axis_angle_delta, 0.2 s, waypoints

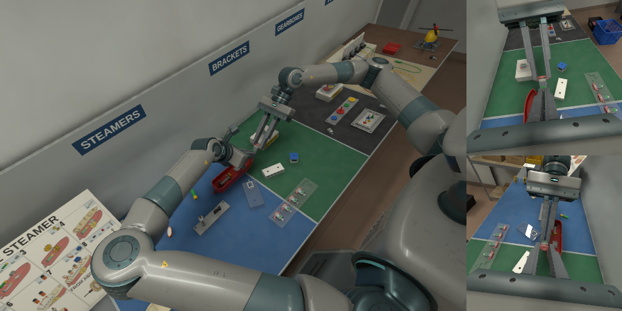R 576 -57 142, -1 71 -71, 100 1 0, 23. L 575 -14 118, 1 -70 -71, -100 -1 0, 5. Base. Camera 173 387 786, 51 -40 -76, -70 -70 -11

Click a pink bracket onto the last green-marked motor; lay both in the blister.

right position: 0.0 0.4 0.2; rotation: 0.94 0.32 0.11 0.1; gripper: 0.0
left position: 0.0 0.0 0.0; rotation: -0.99 -0.10 -0.12 0.1; gripper: 0.0
base: 0.0 0.0 0.0
